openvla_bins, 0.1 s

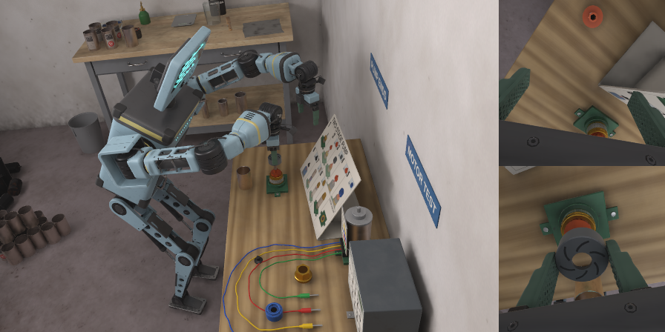R 102 -35 1839, 11 79 61, -2 61 -79, 53. L 249 -212 1938, 12 78 61, 43 51 -74, 110. Base. Camera 1256, -12 -78 -61

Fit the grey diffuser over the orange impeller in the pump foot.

128 128 128 128 128 128 100 128 128 128 128 128 128 255 128 128 128
